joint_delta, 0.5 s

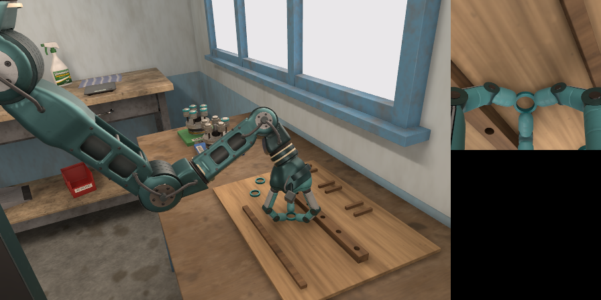R joints -6 28 88 -35 -94 -127, 559 -13 8, 0 0 -100, -55 83 0, 25, tips 0 -22 137, 18 10 138, -18 10 137. Torso joints 586. Base. Camera 286 -580 498, 20 88 -43, 96 -27 -10

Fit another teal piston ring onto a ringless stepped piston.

R497504514498483491484t500503498i495496495m505497496 B500500500
